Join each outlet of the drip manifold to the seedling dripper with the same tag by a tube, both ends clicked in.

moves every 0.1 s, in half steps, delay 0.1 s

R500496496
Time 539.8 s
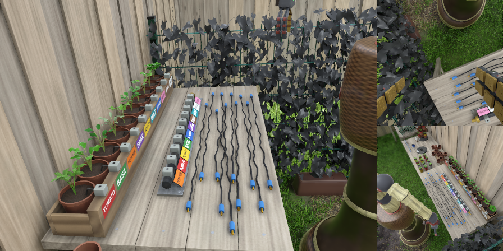C527 R601569603500600500453500412132e639424542

B502500505
B506501517
R500498498 B511503534
B517504550
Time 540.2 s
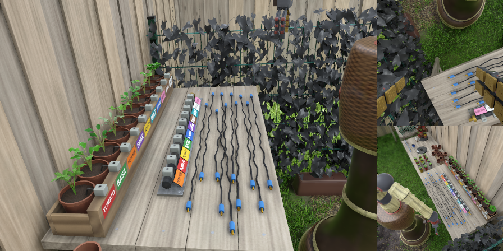C527 R594569600500600500457500410132e634424541

B521505562
B523506568
B523506570
B522506567
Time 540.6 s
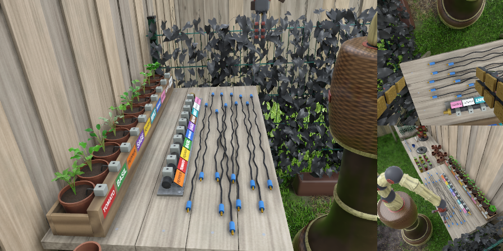C527 R565570585501600500475500403132e616424535

B520505559
B516504546
B510502530
B504501514
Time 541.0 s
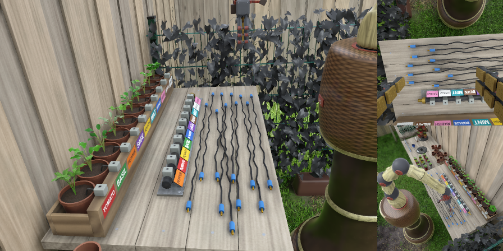C527 R546569570501600500489500401132e604424527

hold
hold
hold
hold
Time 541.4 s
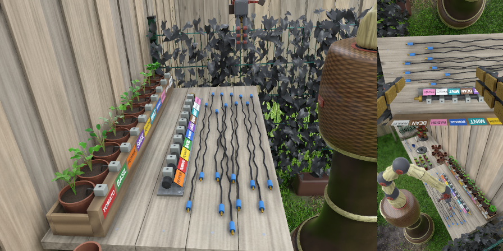C527 R547569570500600500489500401132e604424527

hold
hold
hold
hold
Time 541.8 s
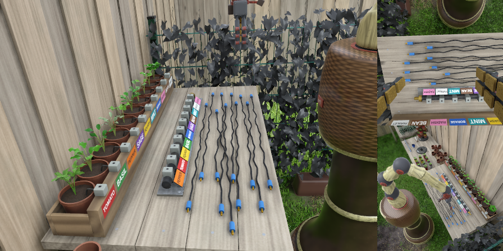C527 R546569570500600500489500401132e604424527

R502500498
R500514498e494520502
R500532498e494538502
R504546496e494550504
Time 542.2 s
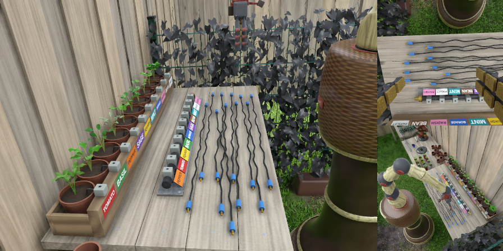C527 R546573570500600500489500401132e603428528

R502550498e492550505
R502546498e492548503
R502540498e494546502
R502534498e496544500
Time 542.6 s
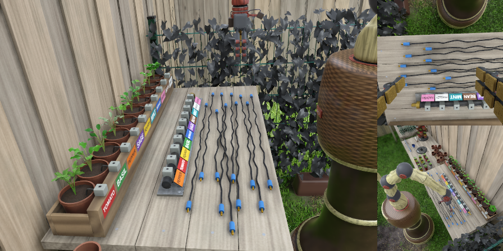C527 R546584570500600500489500401132e603437528

R502528496e500540498
R502514496e500528498
hold
hold
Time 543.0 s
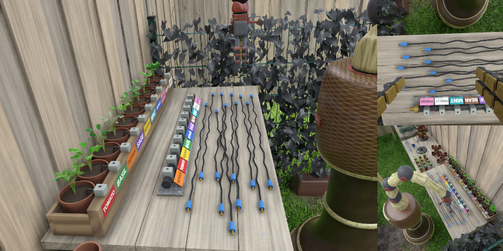C527 R546588570500600500489500401132e604442527

hold
hold
R497500486500496500460
R490502467500492500460
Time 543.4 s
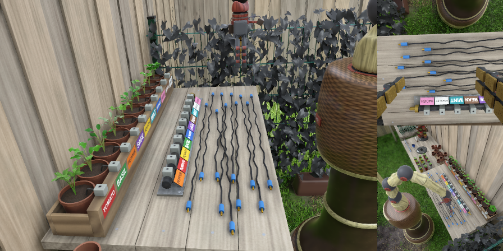C527 R546588569500600500490500400132e603442527

R480506439500484500460
R472510414500476502500
R463516391500470502460
R456518377500466502460
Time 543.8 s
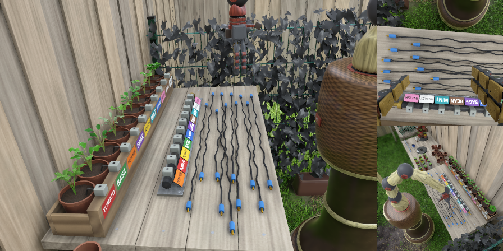C527 R540591553500600500506500400111e600442520

R455518371500464502460
R457518371498464504460
R457518373496464504460
R457518373496464502460
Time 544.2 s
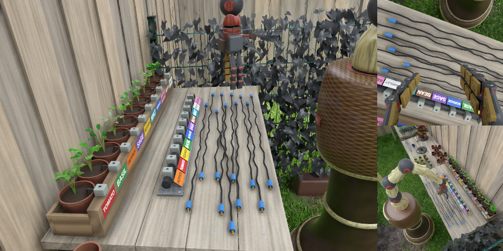C527 R530595526499600500532501405074e594444509

R455518373498464502460
R455520373498462504460
R453520372496462504467
R454518375496464502500
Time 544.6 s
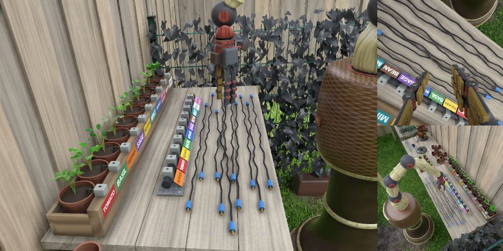C527 R520600499498600500556501417038e586448497

R454518375496464502500
R454518375496464504500
R454518375496464504500
R454518375496464502500
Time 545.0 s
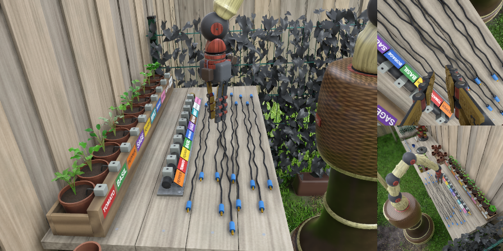C527 R510604472498600498575501434023e578455483

R454518375496464502500
R452518374496464502500
R452518374496462502500
R454520377496462502500
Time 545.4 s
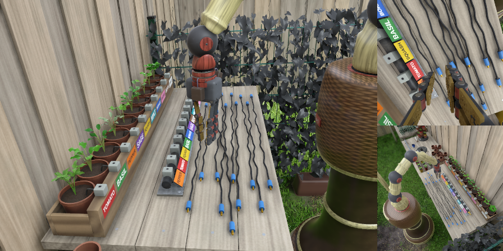C527 R500609445499600497590500456023e571464470

R456524383496464502500
R459528389496464502500
R465536401496464502500
R470542416496466502500
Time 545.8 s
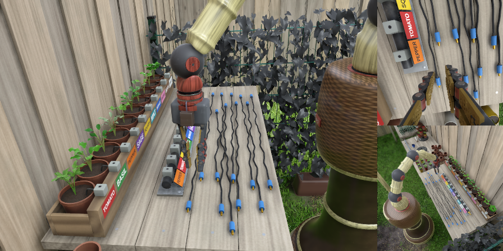C527 R491616422500600495598499481023e564477457

R476542436496474502500
R483536455496480502500
R492524477496488502500
R497512492498494502500
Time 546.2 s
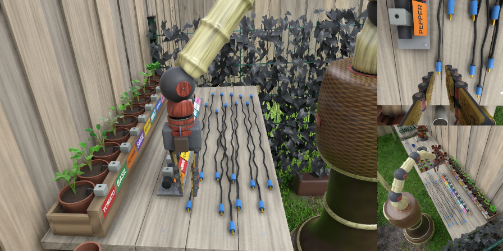C527 R487624411501600494600499497023e560488451

R500504500
hold
hold
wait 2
R504494502
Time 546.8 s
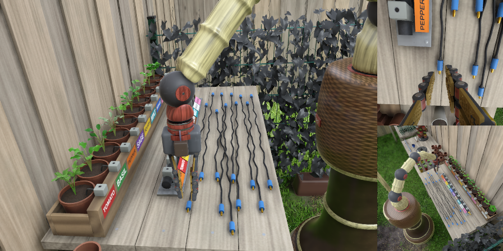C527 R487625410500600493600499497023e560489451

R504492504
hold
hold
hold
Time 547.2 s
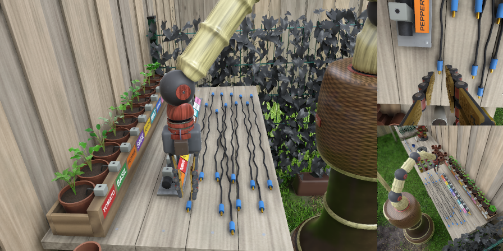C527 R487625411500600493600500497023e560488451

R503504508500504502500
R505516514500508502500
R506530522498512500500
R506536526498512500500
R504532522500508500500
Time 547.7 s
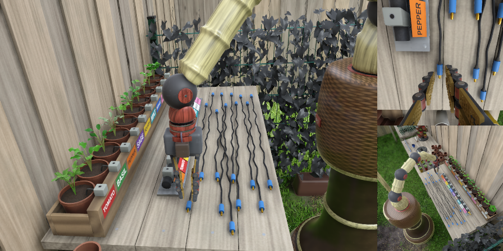C527 R488629414500600493600500491023e559490452

R503518514500504502500
R502506506
hold
hold
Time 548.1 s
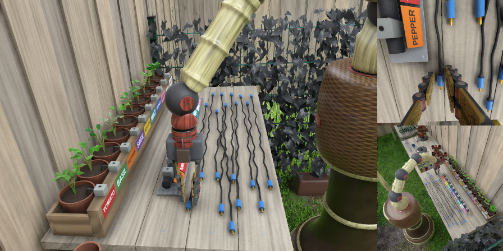C527 R488634416499600493599501488023e558492453

hold
R502498502
R504502502
R504504502
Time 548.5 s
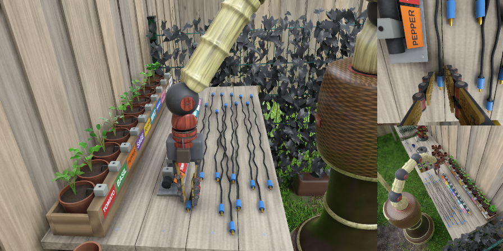C527 R488634416499600493599501488023e558492453

R502504500
R502504500
R502506502
R502506502500500500500
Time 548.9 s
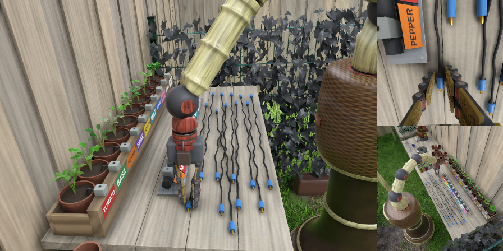C527 R488636416499600493599501488023e558494453

R502504502
R502496502
hold
hold
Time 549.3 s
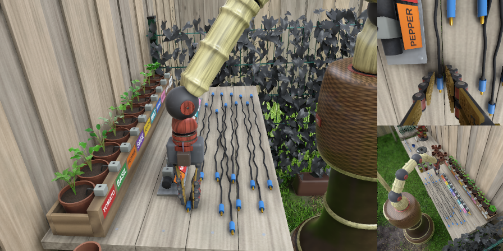C527 R488636416499600493599500488023e558494453

hold
hold
hold
R504496502500500500478
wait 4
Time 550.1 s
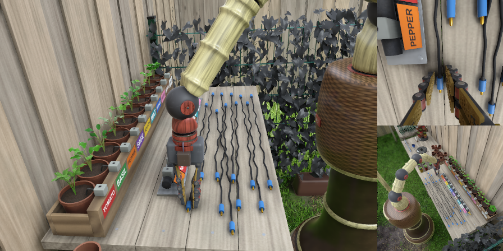C527 R488636416499600493599500488022e558494453

hold
hold
hold
hold
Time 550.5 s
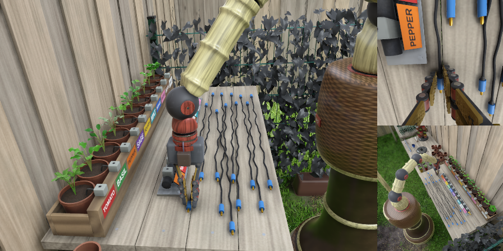C527 R488636416499600493599500488013e558494453

hold
hold
hold
R502490500
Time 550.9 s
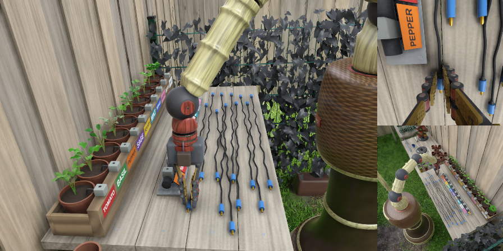C527 R488636416499600493599500488012e558494453

R502482502
R502470502502494500500
R504462506508484501500
R503460508516468499500
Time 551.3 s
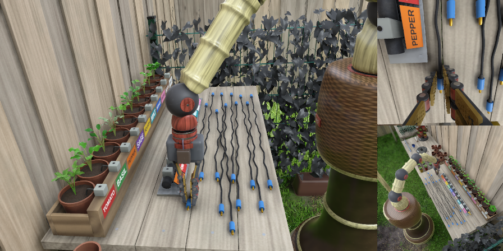C527 R488633416499600494600500491012e559491452

R505464510524454502500
R505470512530442504500
R507474515532434508500
R505476516533430512500
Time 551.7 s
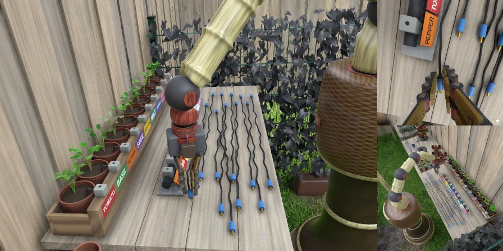C527 R488626419496599511596501527012e563488448

R505478516533430518500
R505480516536438525500
R505480516540450531500
R507480517543464539500
